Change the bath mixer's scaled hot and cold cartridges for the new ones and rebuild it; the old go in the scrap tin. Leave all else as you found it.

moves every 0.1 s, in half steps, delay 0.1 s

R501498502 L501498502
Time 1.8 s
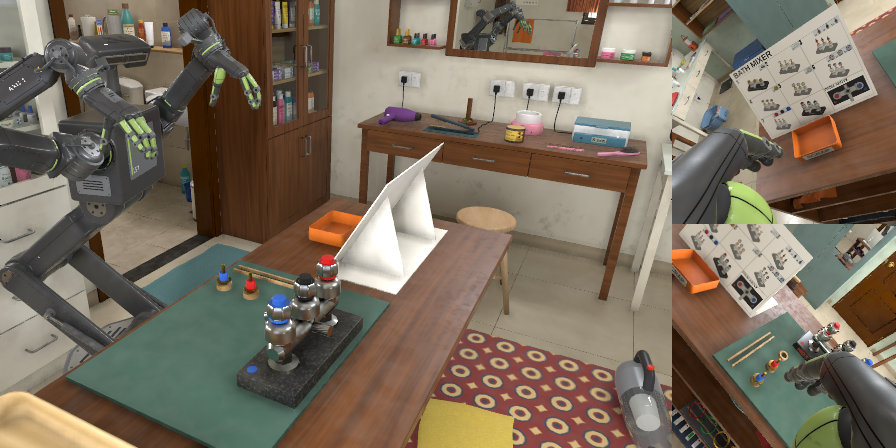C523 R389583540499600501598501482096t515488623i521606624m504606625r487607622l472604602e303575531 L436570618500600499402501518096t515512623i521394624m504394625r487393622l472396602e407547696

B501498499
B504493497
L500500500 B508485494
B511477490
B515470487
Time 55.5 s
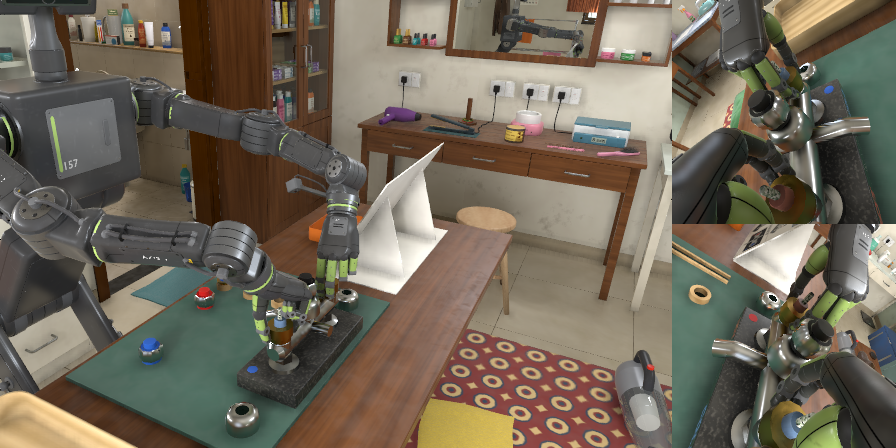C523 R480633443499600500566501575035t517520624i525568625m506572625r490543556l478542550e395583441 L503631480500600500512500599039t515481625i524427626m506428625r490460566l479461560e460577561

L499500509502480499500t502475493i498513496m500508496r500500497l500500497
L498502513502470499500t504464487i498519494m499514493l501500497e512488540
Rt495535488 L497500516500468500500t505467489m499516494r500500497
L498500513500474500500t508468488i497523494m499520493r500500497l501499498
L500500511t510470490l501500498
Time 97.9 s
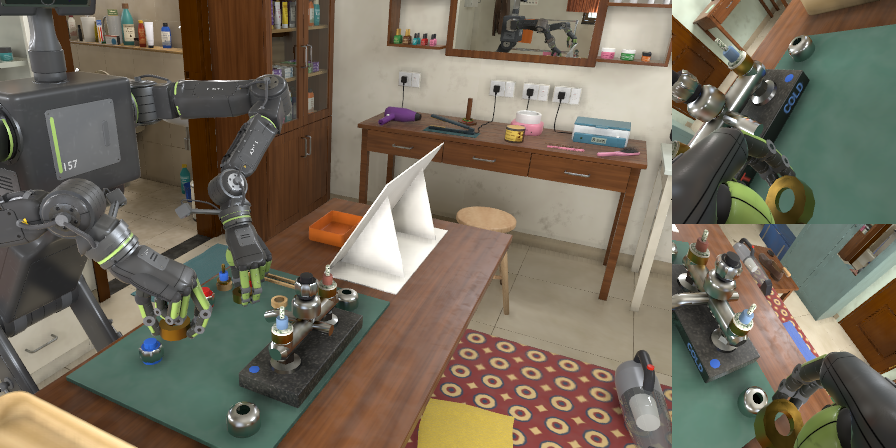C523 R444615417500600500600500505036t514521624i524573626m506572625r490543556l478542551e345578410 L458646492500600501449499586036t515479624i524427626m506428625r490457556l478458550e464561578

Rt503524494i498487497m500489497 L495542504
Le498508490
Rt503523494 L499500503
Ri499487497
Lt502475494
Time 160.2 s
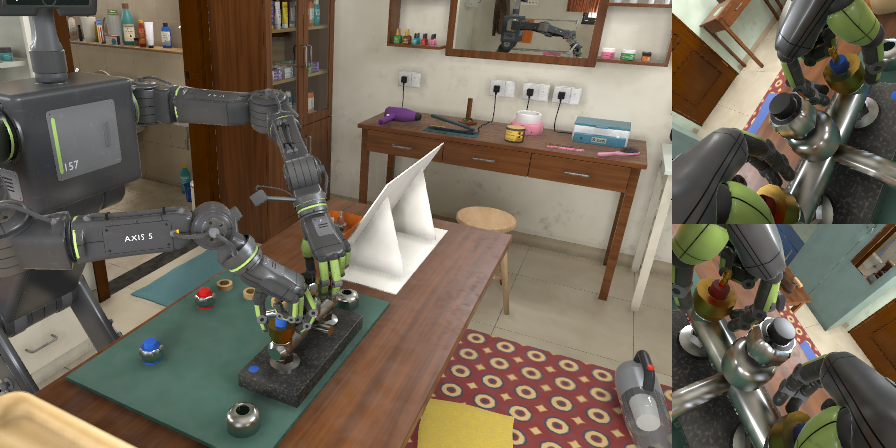C523 R481633446501600499600500505039t514519624i524573625m506573625r490541567l478539560e383584428 L498631479500600500450500586038t515479624i524427625m507426625r490460566l479461559e464566572

R489500445t500501500 L551498511m500501500
R503502427t498499500m500494499 L560498536i500499500e501512504
R510504439t498498500m500492498 L544498535t493489499m500499500e502502512
R513500470t499504499i499495499m500499499l501500499 L515498524t497492499e503504514
Rt499499500i500499500 L497496516t500498500e502504512
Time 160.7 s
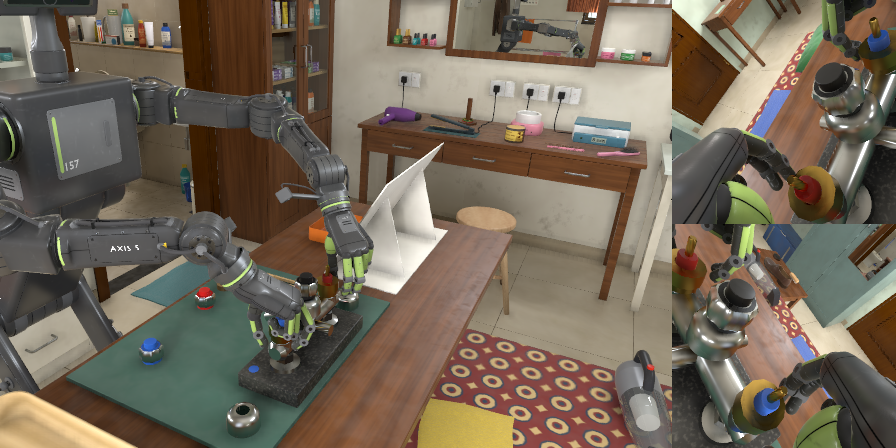C523 R481633434500600500600500505037t516521624i524574625m506573625r490540566l478539560e381583427 L509631483500600500450500587038t514480624i524427625m506427625r490459566l479461559e463568571

R498496501 Lt501501500e501502502
Rm500500501 L497496503
R498498501
hold
hold
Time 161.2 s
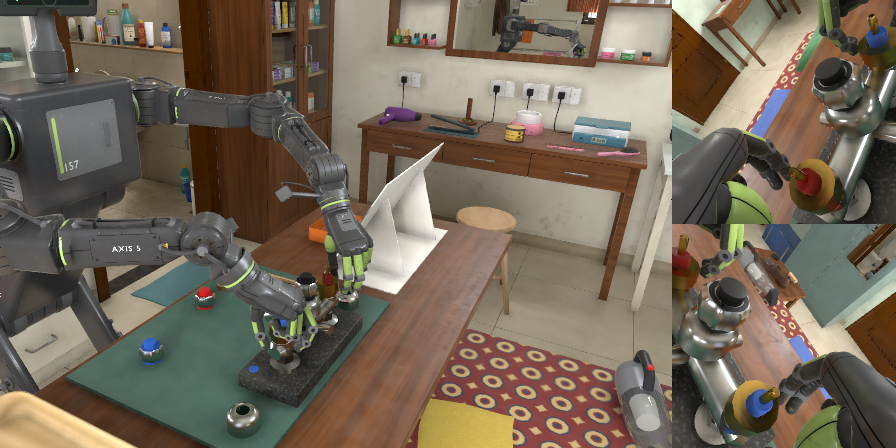C523 R482633434500600500600500505038t515520624i524573625m506573625r490540566l479539559e382583427 L509631485500600500450500587038t515480624i524427625m506427625r490459566l479461559e464568573

hold
R499498503
hold
hold
hold
R498498505500492500500t500491500i500509500m500509500 L498496501t500509500i500491500m500491500
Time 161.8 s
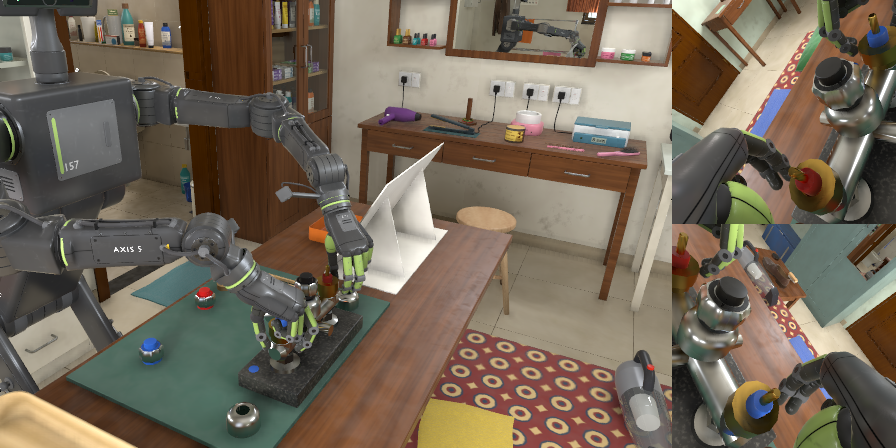C523 R482633434500600500600500505038t515520624i524573625m506573626r490540566l479539559e382583427 L509631485500600500450500587038t515480624i524427625m506427625r490459566l479461559e464568573

R497496510500482500500 L496494499
R497496514500474500500 L482494496
R495498517500468500500 L469496490
R495498517499466498500 L466496487
R495498515499468498500 L468494488
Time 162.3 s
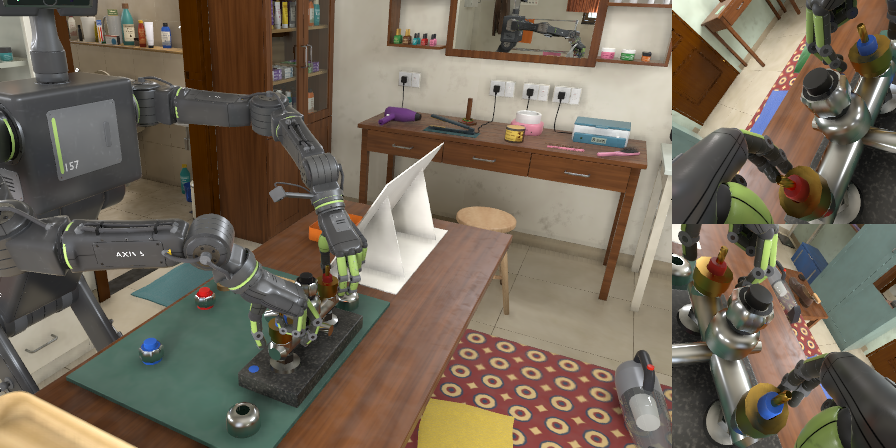C523 R482633437500600500596500527055t515512624i524582625m506582626r490540566l479539559e383584429 L505630483500600500450500587055t515488624i524418625m506418625r490459566l479461559e464568573

R495496515500468500500 L478496493
R496496518498468501500
R498498518498468501500
R497498516500470500500
R497496514500474500500
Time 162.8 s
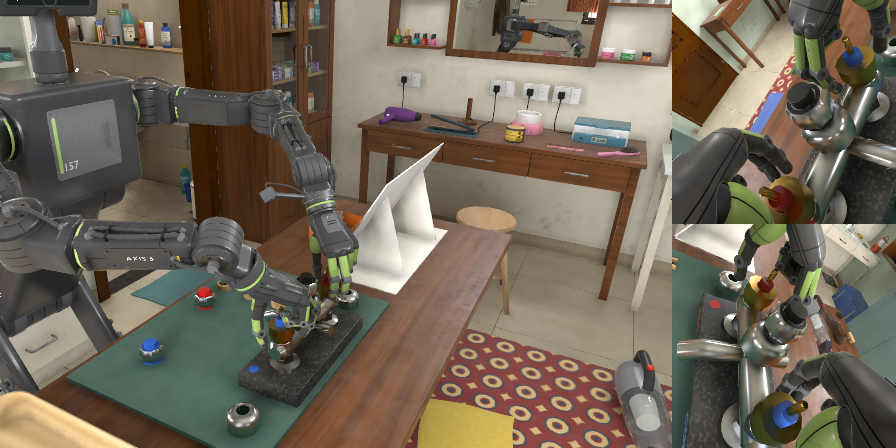C523 R482633441500600500584500555056t515511624i524582625m506582626r490540566l479539559e387585433 L502630481500600500450500587056t515489624i524418625m506418625r490459566l479461559e464567573

R495496510500480500500
R496498506500488500500
hold
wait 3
R496496501
R496496499
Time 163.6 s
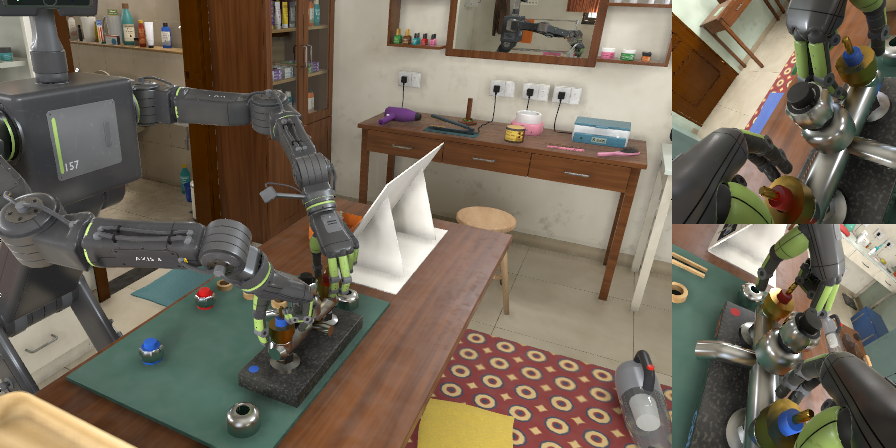C523 R481633442500600500576500565056t515511624i524582625m506582626r490540566l479539559e391584436 L502630481500600500450500587056t515489624i524418625m506418625r490459566l479461559e464567573

R494496500
hold
hold
hold
R499498504500502500500t500513500i500488500m500488500 Lt500487500i500512500m500512500
R500500506
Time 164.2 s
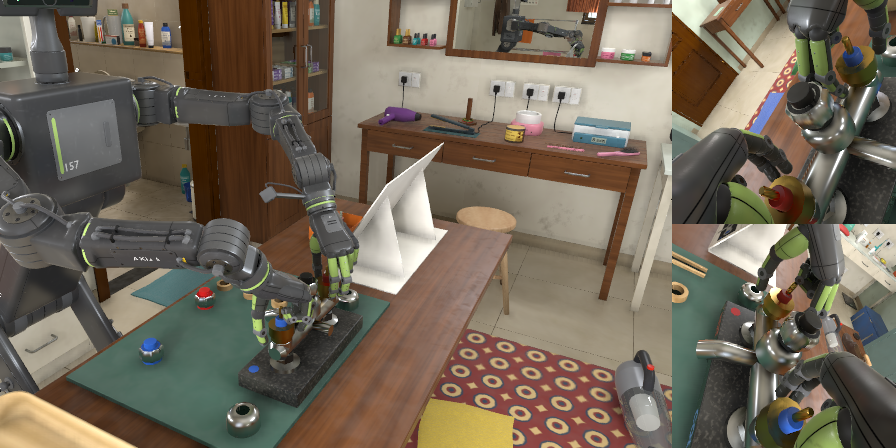C523 R481633442500600500576500565056t515511624i524582625m506582626r490540566l479539559e390584435 L502630481500600500450500587056t515489624i524418625m506418625r490459566l479461559e464567573

Rt500512500i500488500m500487500 Lt500488500i500512500m500512500
Rt501500500i500497500m500498500 Lt501500500i500501500m500500499
Rt501513498i499495499m500496498r500500499l500500499 Lt501488498i499505499m500505498r500500498l500500499
Rt503527493i498489497m500490495r500500497l500500498 L497500503t502474492i498511497m499511495r500500497l501500497
Rt504537488i498485496m500485494l501500497 Lt503465488i498517495m499516494
Rt504535488i498485495r500500497 Lr500500497
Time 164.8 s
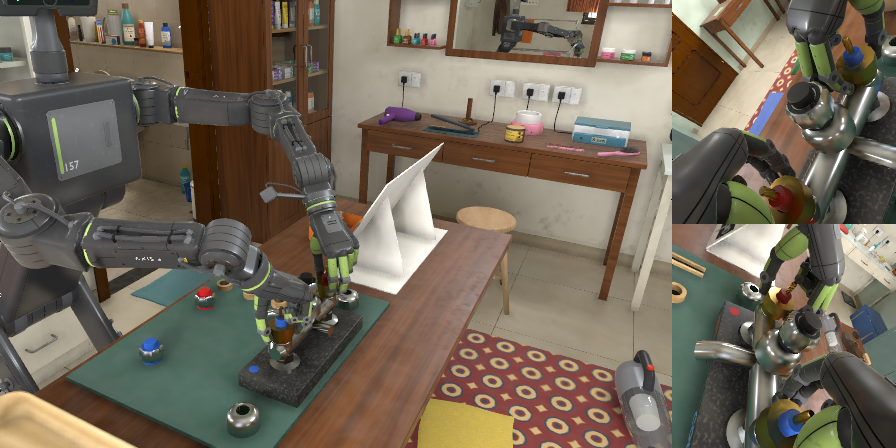C523 R481633443500600500577500564038t515519624i524572626m506571625r490540565l479539558e390584436 L502630481500600500450500587038t515480624i524427625m506427625r490459565l479461558e464567573

R497494503500502500500t504536488i498482495m499483494r500500497l501501497 Lt504466488i498519495m500518494r500500497l501499498
R498494505500514500500 Lm500517495l501499498
R498492505499526498500r500500497l500500498 Lr500500497l500500498
R497492503499532498500r500501497l500500498e477498478 Lr500500497l500500498
R494492502501532497500
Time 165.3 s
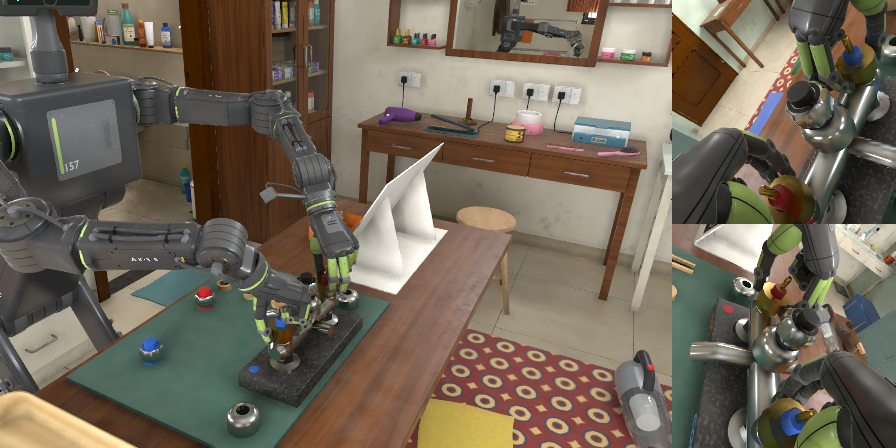C523 R481634443500600500583501556034t512521624i524570625m506570625r490540560l479540555e388585433 L502630481500600500450500587036t514479624i524427625m506428625r490460561l479460555e464567573

R494492502501532497500t510535488r500501498l500501498 Lr500499497l500499498
R494492502500534500500
R492490503500534500500t513534488r500501498
R492490503499532498500 Lr499499499l500499499
R492490503499530498500t515532489i497481495m500482492l500501499
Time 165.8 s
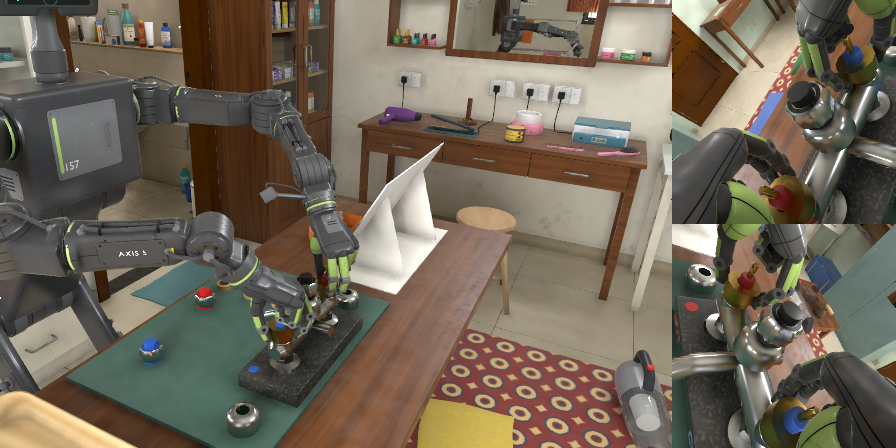C523 R480634443500600500596500529032t508524623i525571625m506571626r490541557l479541552e382585428 L502630481500600500450500587036t515479624i524428625m506428625r491459557l479459552e464566573

R495490504500528500500t516532489m500481492r499501499
R495488504500528500500 Lt504465488r500499499
R496488506500526500500
Rt517531489r500501500
R495488504499506498500
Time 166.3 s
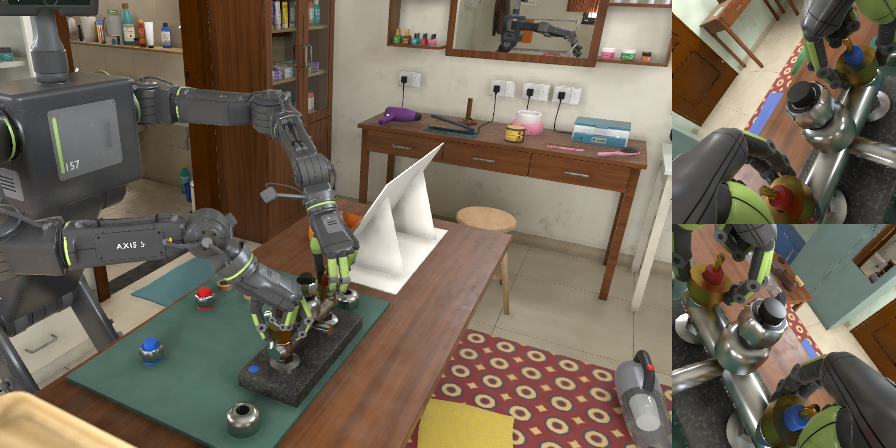C523 R480634442500600501600500504031t508525623i526571625m507572626r490542556l478542551e380585427 L502630481500600500450500587036t515479624i524428625m506428625r490458556l478459551e464566573

Rt519531489i495480494
hold
R495488504498504501500
R495488504498514501500t519531488e507488502
R494486500500520500500t508529489m499480492
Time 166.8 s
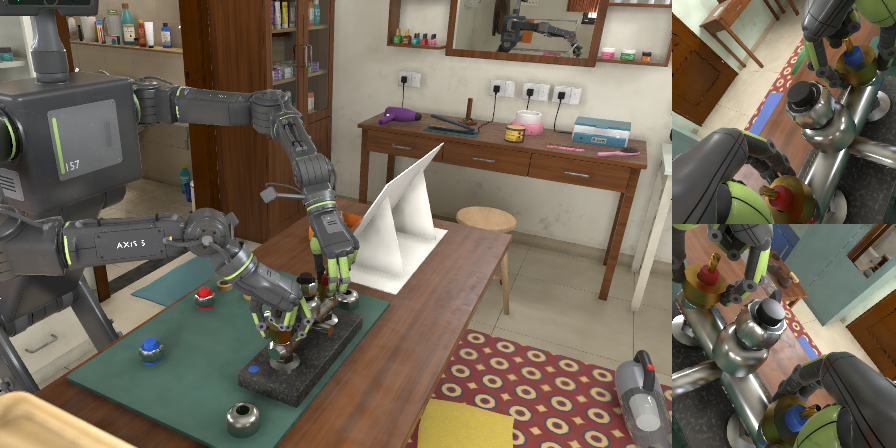C523 R480635443500600500600500502030t519526624i523570625m506571626r490543556l478542551e380585427 L502630481500600500450500587036t515479624i524428625m506428625r490458556l478459551e464566573

R495486498500516500500t505529489i498481494
Rt496522492m500479491
Rt494522492
hold
Rt496517495i498487497m500484494
R498486490t498506498i499496499m500494498
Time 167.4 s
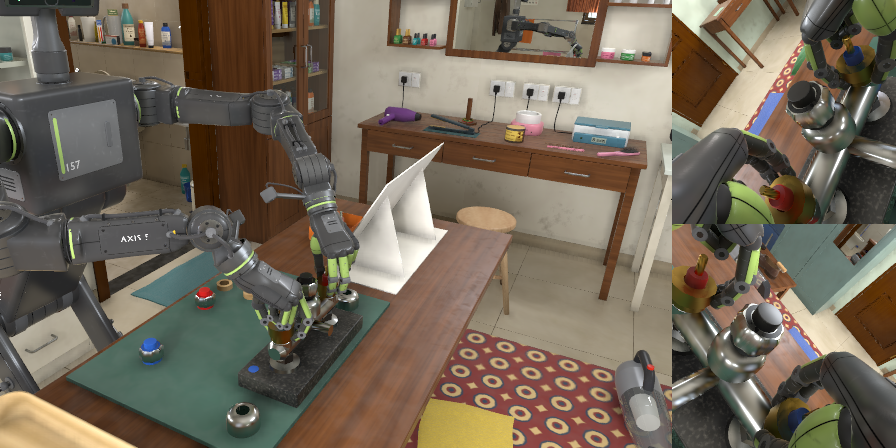C523 R480635444500600500600500493025t526530623i524568625m506571626r490543556l478542551e381584427 L502630481500600500450500587036t515479624i524428625m506428625r490458556l478459551e464566573

R502486489500500500500t501499500i500501500m500501500
R502486489500490500500t500498500i500504500m500504500
R500488489497480499500t500497500i500505500m500506500
R500490494497474499500t493486500i500514500m500513499r500498503l500499501
R498496494499470498500t489484500i500515499m500510499r500497504l501498505
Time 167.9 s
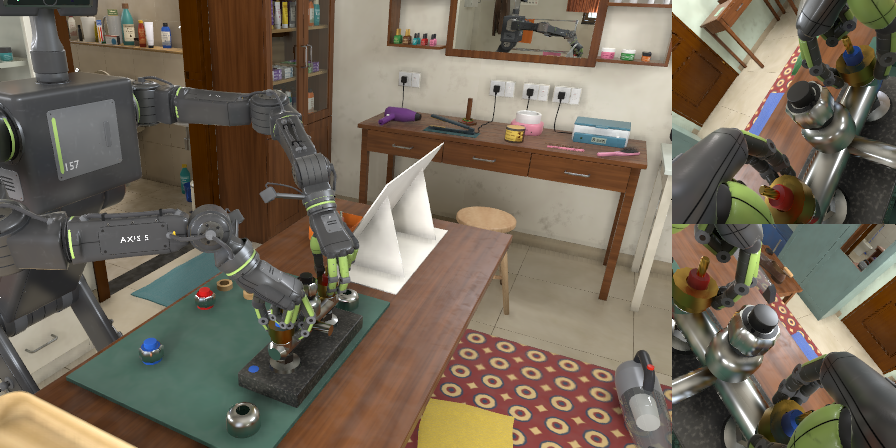C523 R481633443500600500600500500035t529524624i524573625m506575626r490543556l478542551e382583427 L502630481500600500450500587036t515479624i524427625m506428625r490458556l478459551e464567573

R497500499500466500500t488484500i500508500m500505500r500498506l500499504
R496500501498466501500t491494500i500501500l500499503
R499498503498470501500t496501500i500497500m500498500r500500503l500500502
R499498503500478500500r500500502
Rt500503501r500500502l501500502
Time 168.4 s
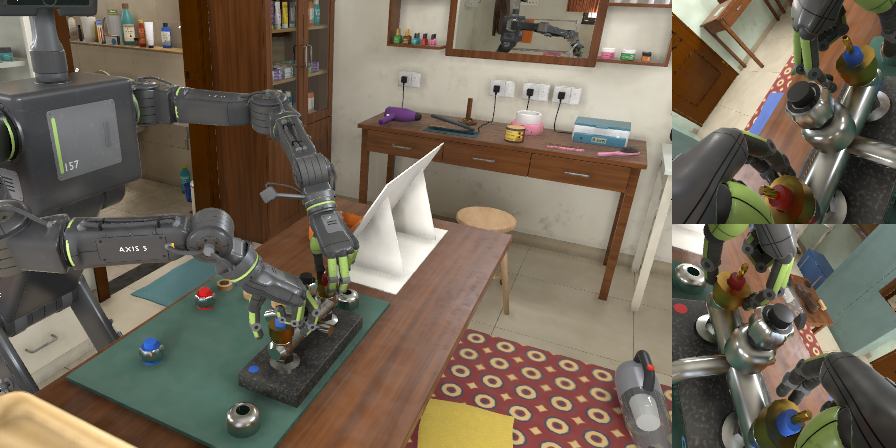C523 R481633442500600500596500530060t515508624i524583625m506583626r490540562l478540556e383584429 L502630481500600500450500587036t515479624i524427625m506428625r490458556l478459551e464567573

R496498501500498500500r500500502
R496498501r500500502l500500502
Rr500500502l500500502
Rt500505500i500494501m501494500
R498498501500498500500t500511499i500488500m501488500
R497500499i500488500m500488500
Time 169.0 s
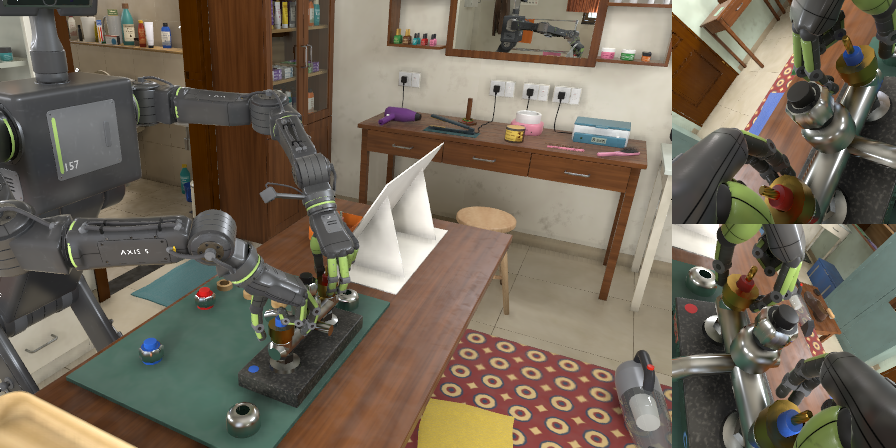C523 R481633442500600500594500534055t515512625i524581625m506582625r490540566l478540559e384584429 L502630481500600500450500587036t515479624i524427625m506428625r490458556l478459551e464567573

Rt500511500i500488500m500488500
R498498501500502500500t500504500i500498500m500499500
R496498501500512500500t501518496i499492498m500494497r500500498l501500498
R492500501500524500500t503531490i498486495m499488494r500500497
R492498501500528500500t504535489i498484495m499485494l501500497
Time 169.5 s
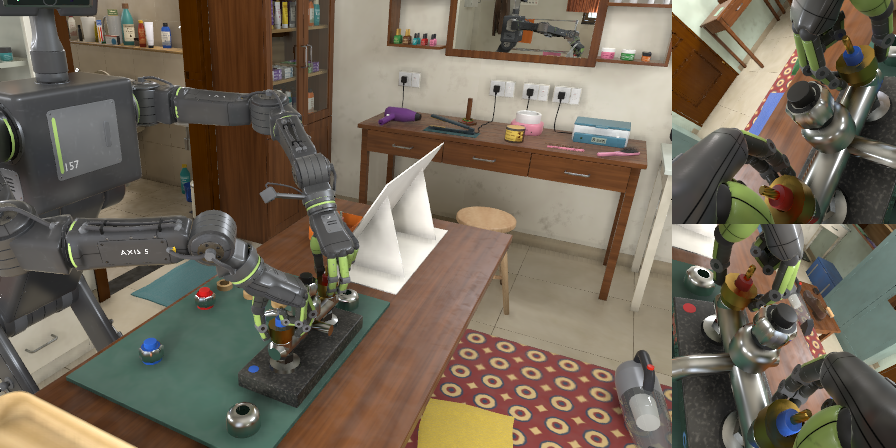C523 R481633442500600500595500531038t514519625i524572626m507572626r490540566l479540559e383584429 L502630481500600500450500587036t515479624i524427625m506428625r490458556l478459551e464567573

R492498501500528500500t505531490i497482495m499483494r500500497
R492496501500530500500t508533489i497479495m499480493r500500497l500500498e495490493
R492496501500528500500t510533489l500500498
R491496499500518500500t513532490r500500497l500500498
Rt515532489m499479492l500501498
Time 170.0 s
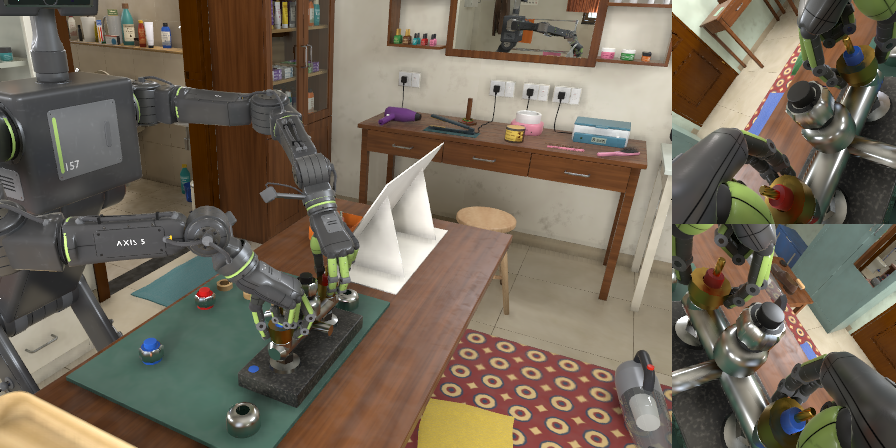C523 R481633442501600500600499506035t507523623i525572625m506573625r490540561l479540555e381583426 L502630481500600500450500587036t515479624i524427625m506428625r490458556l478459551e464567573

hold
Rt517532489i496480494m499478492r500501497l500501498 Lt505465488
R493498498499504503500
R492498496499510503500
R492498495500514500500t518532489i495479494r500501499l500501499
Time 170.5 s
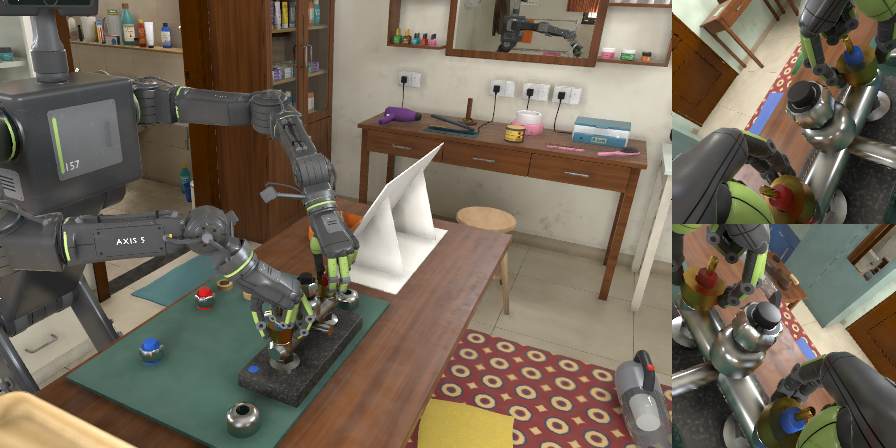C523 R481633442501600500600499503035t508523623i526572626m507574626r490541557l478541552e380583426 L502630481500600500450500587036t515479624i524427625m506428625r490458556l478459551e464566573

hold
R492498495499506503500
R492498496499504503500t517533488i496478493r499501499l500500499
hold
R492496496500506500500
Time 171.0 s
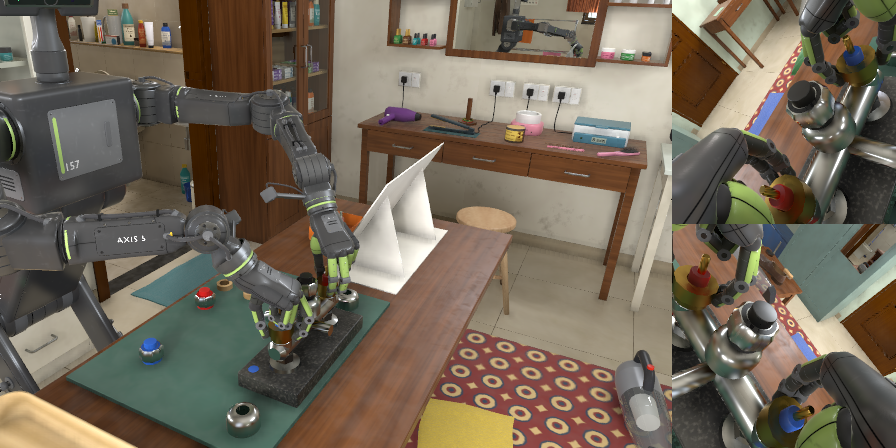C523 R480633442500600500600500499035t511523624i524573626m507574626r490542556l478542551e380583426 L502630481500600500450500587036t515479624i524427625m506428625r490458556l478459551e464566573

R492496496500514500500t518532488r500501499
R493496498500520500500
R494492500500516500500
Rt509528490i497475493m500486494
Rt503527490i497476493
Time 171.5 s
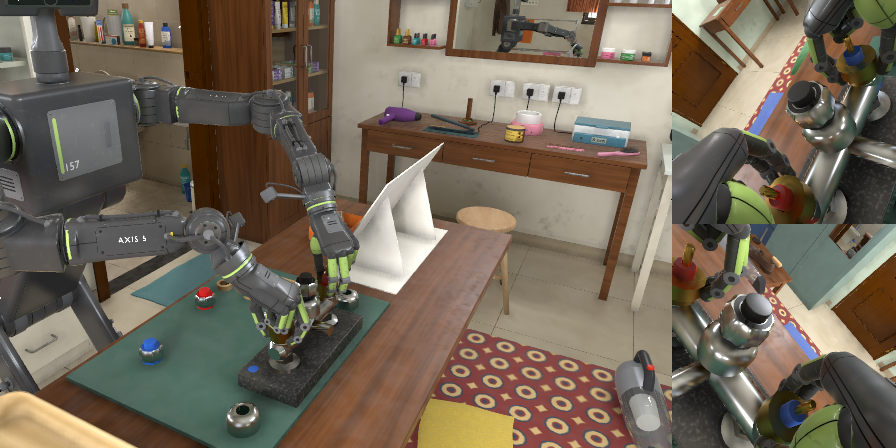C523 R480635441500600500599500490029t523526623i524573625m505568624r490543555l478542551e380583426 L502630481500600500450500587036t515479624i524428625m506428625r490458556l478459551e464566573

hold
Rt501527490
R495484504502508499500
R495484504502512499500
Rt501527491
R496484501500504500500
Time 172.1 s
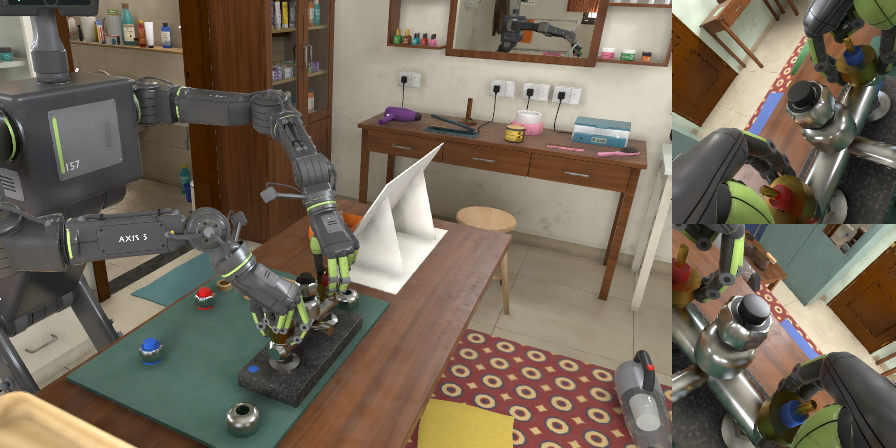C523 R480635441500600500599500485029t520526623i525572625m505568624r490543555l478542551e380584426 L502630481500600500451500587036t515479624i524428625m507428625r490458556l478459551e464566573

hold
hold
R494484502500508500500
R494484500502512499500t501527490
R496484499501508497500
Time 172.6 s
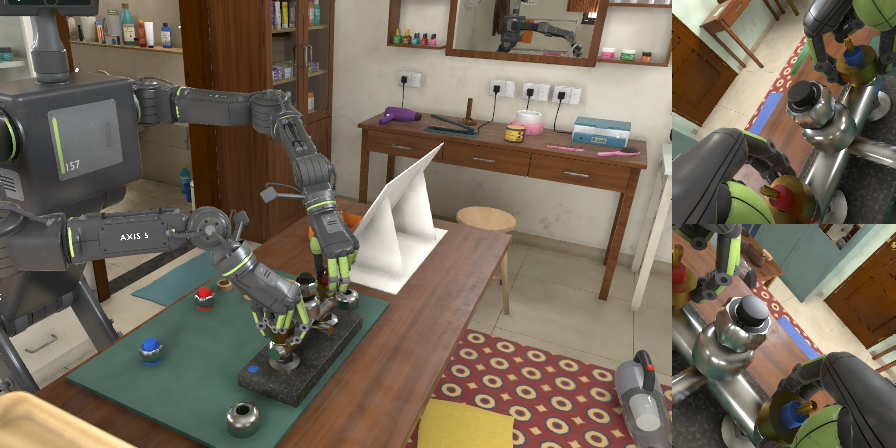C523 R480635441500600500598500482029t519526624i525572625m505569625r490543555l478542551e381583427 L502630481500600500450500587036t515479624i524428625m507428625r490458556l478459551e464566573

R496484499499504498500
hold
hold
R495484498500508500500
R494484496500512500500
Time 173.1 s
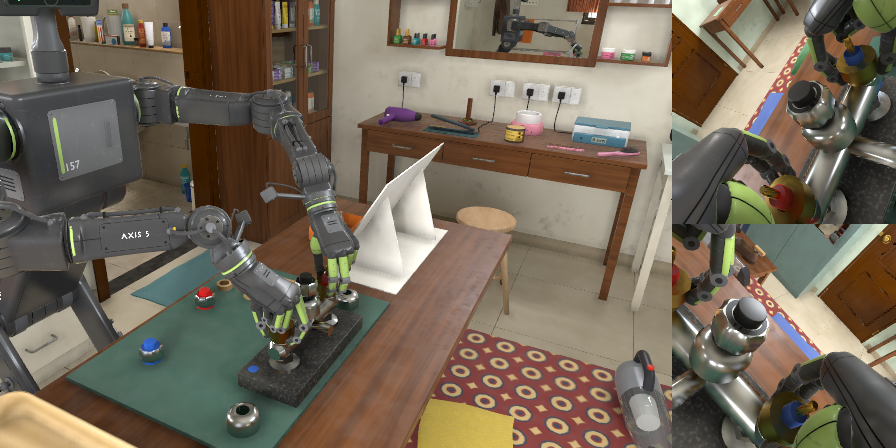C523 R480635442500600500598500479029t517526624i525572625m505569625r490543555l478542551e381584427 L502630481500600500451500587036t515479624i524427625m507428625r490458556l478459551e464566573

hold
hold
R501484497500504500500t503520494i496482495m500488496
R506484500500502500500t501507499i498494499m500496499
R506484500501492497500t501500500i500502500m500501500
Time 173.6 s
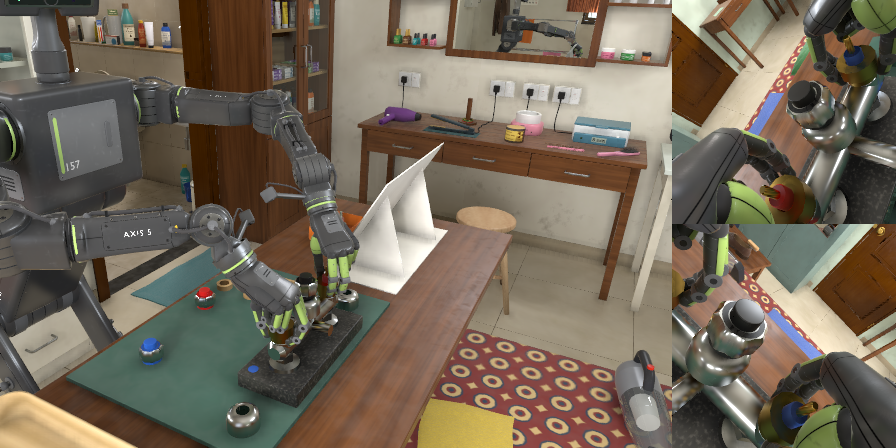C523 R480635442499600500597500474030t516526624i525571625m505569625r490543555l478542551e382584427 L502630481500600500451500587036t515479624i524427625m507428625r490458556l478459551e464566573

R504484501501480497500t501499499i500504500m500504500
R502486499499470498500t501498499i500506500m500506500
R501488502499466498500t499489500i499513500m500514500r500498504l501499504
R501494502500464500500t499489500i499510500m501514500r500499503l500499503e503492501
R498498501500464500500t498489500i499505500m501507500r500498507l501498506
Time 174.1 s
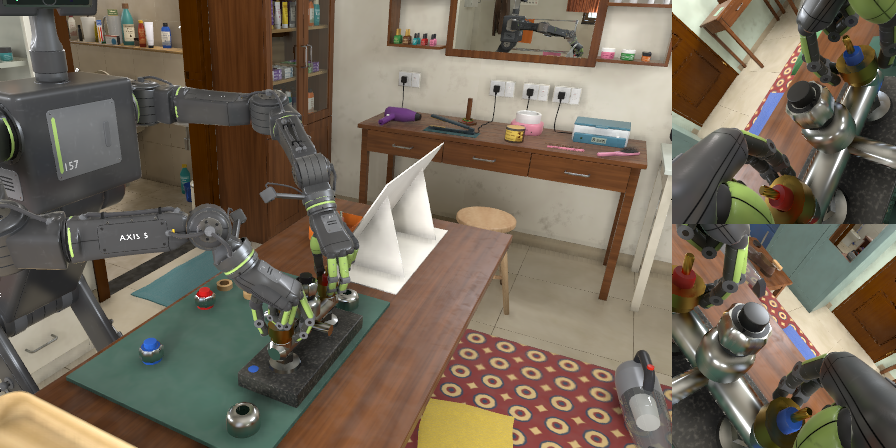C523 R481633442500600500600500494045t516517624i525578625m505576625r490543556l478541551e381583427 L502630481500600500450500587036t515479624i524427625m506428625r490458556l478459551e464567573

R498498501500464500500t499497500i499499500r500499504l500499503
R496500501500464500500t500501500m500497500
R497500503500464500500t500503500r500500502l500500502
R497500503498464501500r500500502
R499496503498462501500r500500502
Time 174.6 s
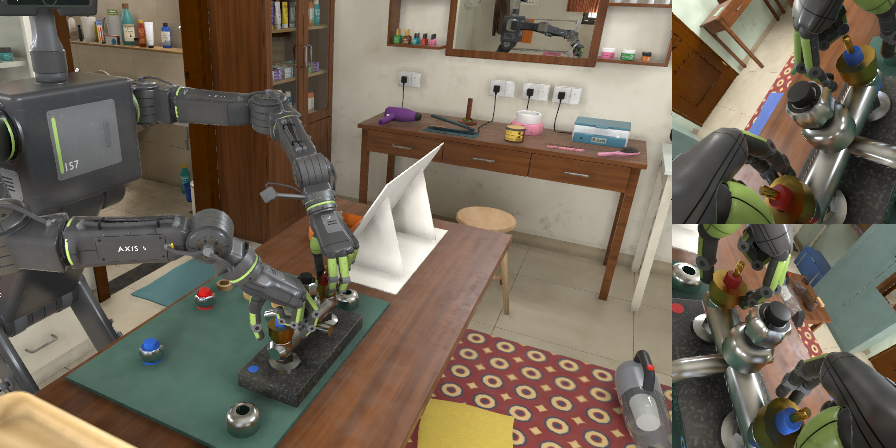C523 R481633442500600500596500528058t515510624i524583626m506582625r490541562l478540556e383583428 L502630481500600500450500587036t515479624i524427625m506428625r490458556l478459551e464567573

R498496501500462500500r500500502l501500502
R499498503499464498500r500500502
R499498503497464499500
R496496501498468501500
R497496503500476500500
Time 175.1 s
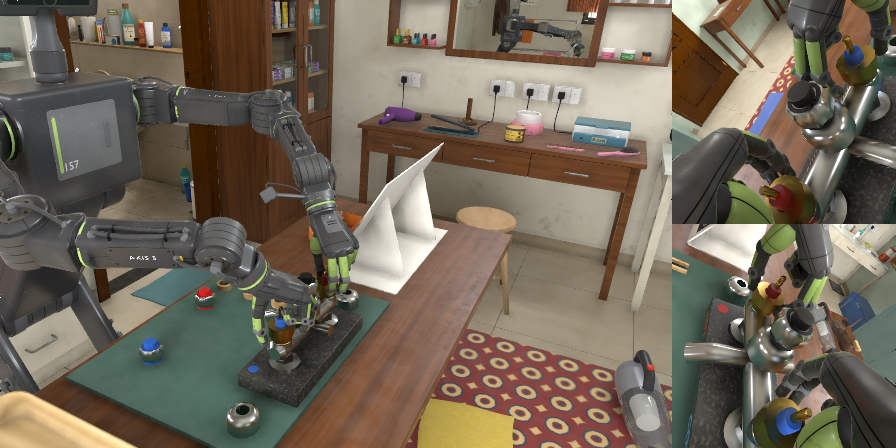C523 R481633442500600500580500560057t515511624i524583626m506582625r490541566l479539559e389583434 L502630481500600500450500587036t515479624i524427625m506428625r490458556l478459551e464567573

R497498503500486500500
hold
hold
R497498503500498500500t500506500i500494500m500494500
R497500503500496500500t500512500i500488500m500488500
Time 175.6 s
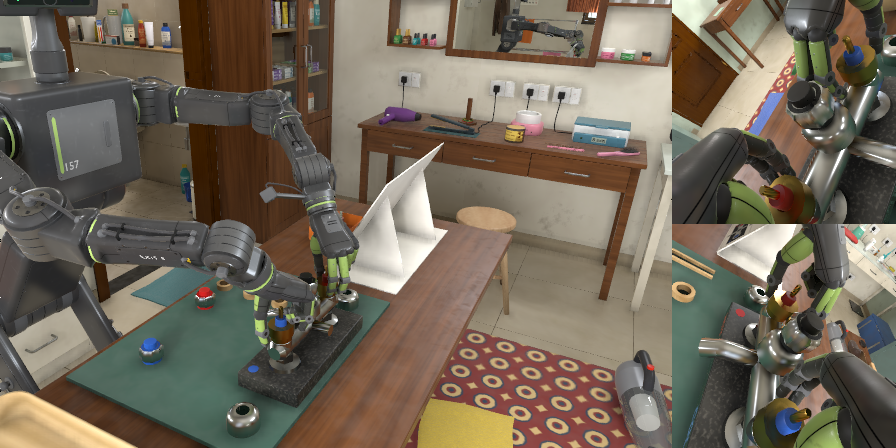C523 R481633442500600500572500569057t515511624i524583626m506582625r490541566l479539559e393582437 L502630481500600500450500587036t515479624i524427625m506428625r490458556l478459551e464567573

Rt500512500i500488500m500488500
Rt500511500i500487500m500488500
R494496502500512500500t500501500i500499500m500501500
R492496501500526500500t501515497i499493498m500496498r500500498l500500499
R489498498500532500500t503529492i498488496m500491495r500500497l500500497
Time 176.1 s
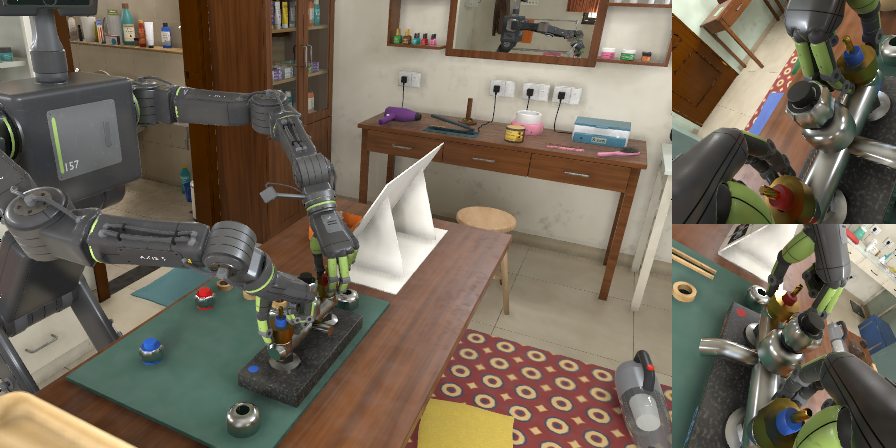C523 R482633442500600500574500568038t514518625i524571626m506570626r490541566l479539559e392583437 L502630481500600500450500587036t515479624i524427625m506428625r490458556l478459551e464567573

R489496498499530498500t505534489i498483495m500485494
R491494499499520498500t507531490m500484494r500500497
R494494500t509532489i497479494m499479492r500500497l501501498
Rt510532489l501501498
Rt511532489r500500497l501501498 Lt503465488i497519495
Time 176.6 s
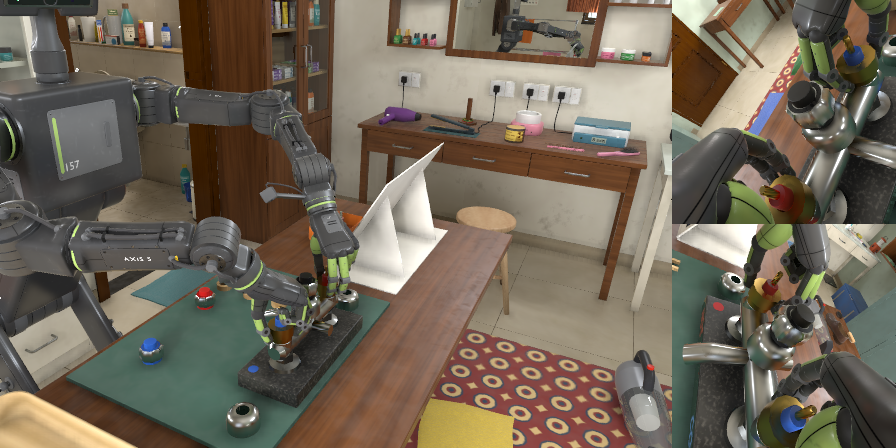C523 R480634442500600500586500552034t510523624i525572625m507572625r490541561l479540556e385585431 L502630481500600500450500587036t515479624i524427625m506428625r490458556l478459551e464567573

R496494499500502500500t512532489l500500498e507490502
R495494498500508500500
R495492498500512500500i497479494m499480492r500501497l500500498
Rt513532489l500501498
R496492499
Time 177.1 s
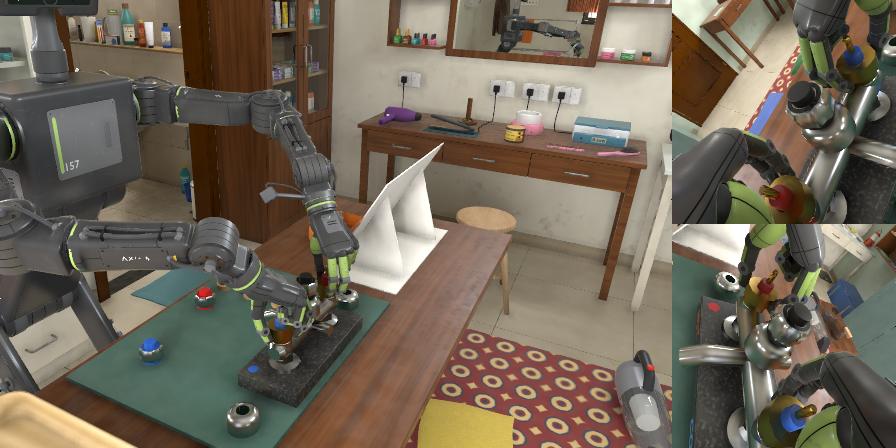C523 R480634442500600501588499548033t510524623i525572625m506571626r490541558l479540553e385584430 L502630481500600500450500587036t515479624i524427625m506428625r490458556l478459551e464566573

Rt515532489r500501499l500501499
hold
R496492499497504499500
R496492499497508499500t515532488r499501499
R495492498498512501500
R495492498498510501500t516533488
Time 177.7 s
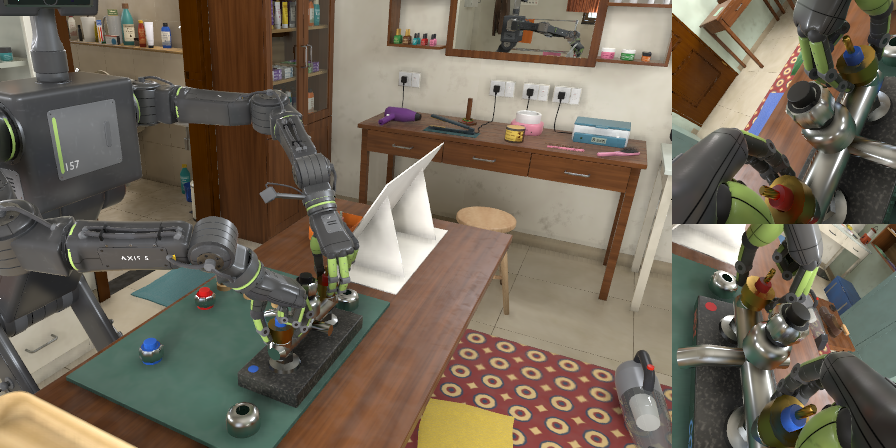C523 R480634442500600501589499546033t511524624i526571625m505571626r490542556l478542551e384584430 L502630481500600500450500587036t515479624i524427625m506428625r490458556l478459551e464566573

R496492499
R496492499497504499500
Rt517532488i494478494
hold
hold
R496492499498508501500
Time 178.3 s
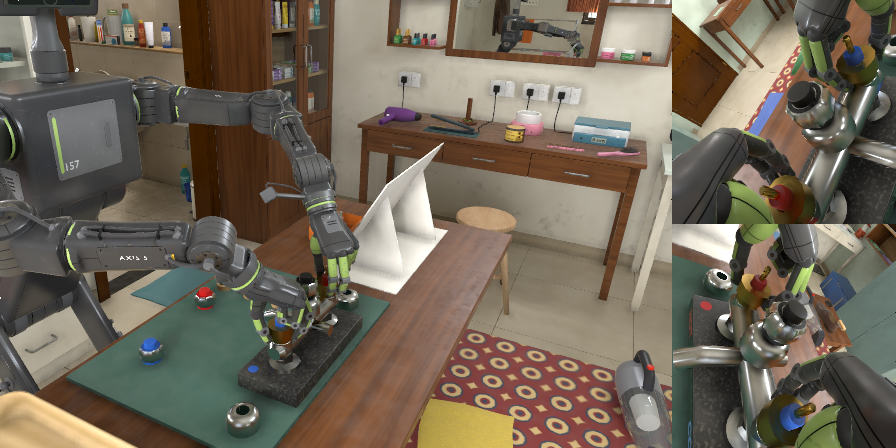C523 R480634442500600501590499543032t512524624i525572625m505570626r490543556l478542551e384584429 L502630481500600500450500587036t515479624i524428625m506428625r490458556l478459551e464566573

R496492499498514501500
R496492499497512499500t518532488
hold
hold
Rt508531488
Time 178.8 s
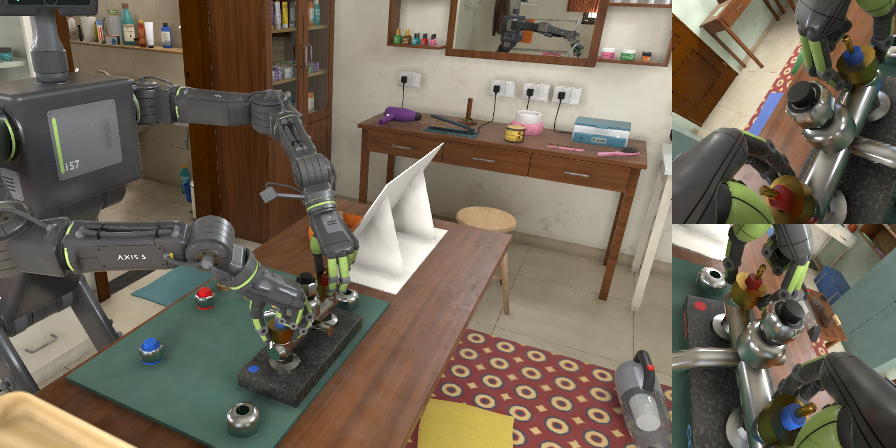C523 R480634442500600501592499539031t521524624i524571625m505569626r490543556l478542551e383584429 L502630481500600500450500587036t515479624i524427625m506428625r490458556l478459551e464566573

R497490497t503523492i497484496m501486494
R500490500t501508498i499495499m500495498
R503488503496502501500t500499500i500501500m500501500
R503490503496494501500t501497500i500504500m500503500
R503490501498486501500t501496500i500506500m500505500
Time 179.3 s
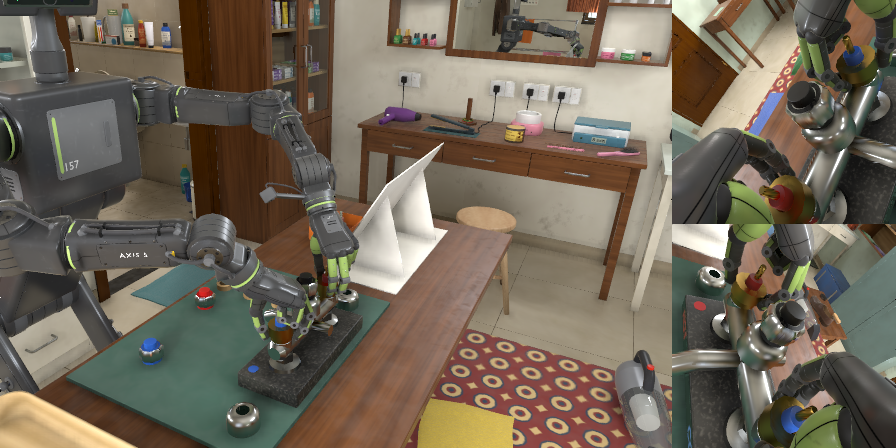C523 R481634442500600500592500539035t522521624i524572625m504571626r490543556l478542551e383584429 L502630481500600500450500587036t515479624i524427625m506428625r490458556l478459551e464566573

R503492501499478498500t497488500i500513500m501513499r500500503l501498502
R499496503500474500500t493489500m502513499r500499504l500499503
R499500503500472500500t492491500i500505500m502507500r500498507l501498506
R501498502498472501500t495498500i500499500m501501500r500499504
R498498501498476501500t498502500r500500504l500500503
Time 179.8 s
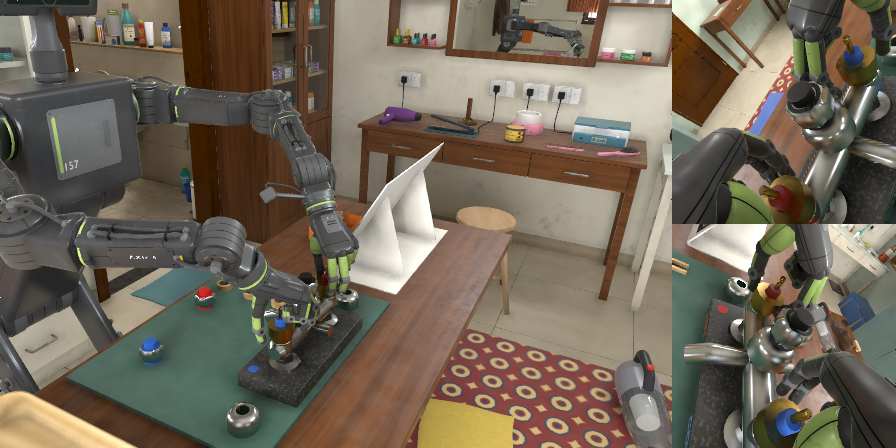C523 R482633442500600500581500559061t516509624i524584625m506584625r490541561l478540556e388584433 L502630481500600500450500587036t515479624i524427625m506428625r490458556l478459551e464567573

R497498503500482500500m500499500r500500502l500500502
R496498501500490500500r500500502l500500502
Rr500500502
Rr500500502
Rr500499501
Rt500506500i500494500m500494500r500499501
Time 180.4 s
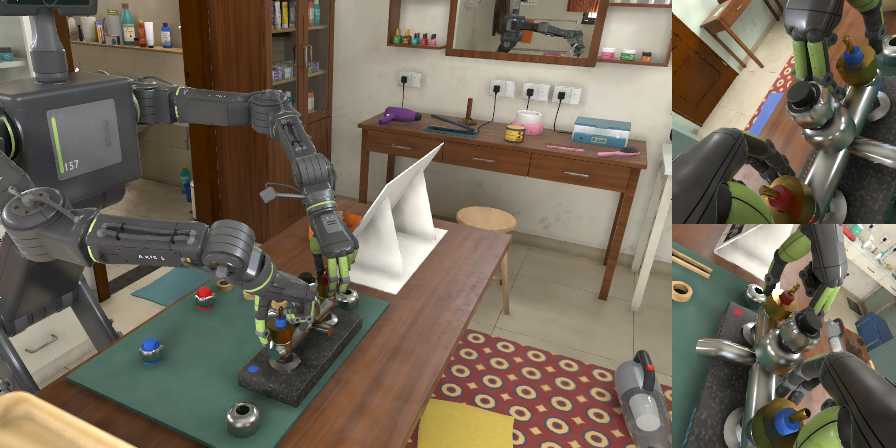C523 R482633442500600500573500568057t515511624i524583625m506583625r490541566l478539559e392582437 L502630481500600500450500587036t515479624i524427625m506428625r490458556l478459551e464567573

R497498503500498500500t500512500i500488500m500488500
R497500503500494500500i500488500m500488500
Rt500511500i500488500m500488500
R497498503500500500500t500505499i499498499m500499499
R494498502500514500500t501518496i498493498m500495497r500500497l501500498
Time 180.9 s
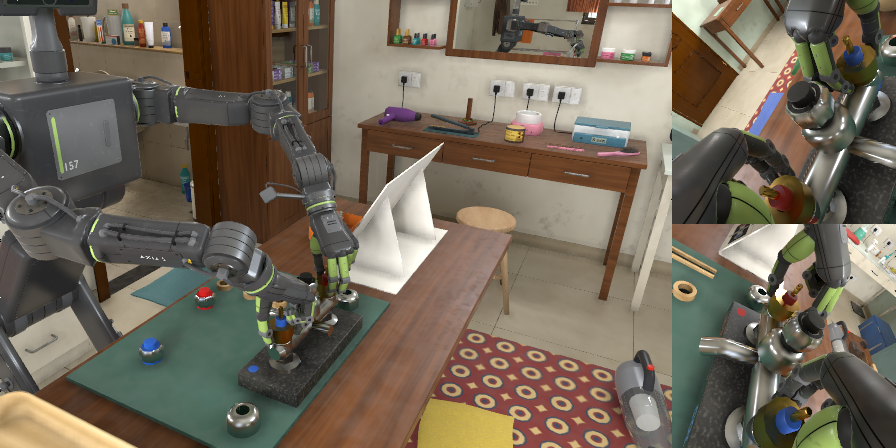C523 R482633442500600500572500570037t515518625i524572626m506570626r490540566l478539559e393582438 L502630481500600500450500587036t515479624i524427625m506428625r490458556l478459551e464567573

R491498499500526500500t503531490i498487496m500490495
R489496500499530498500t504534489i498484496m499487495r500500497l501500497
R489494500499530498500t506534489i498480495m499482494r500500497
R491494499500520500500t508533489m499481493r500500497l501500498
Rt511532489l501500498
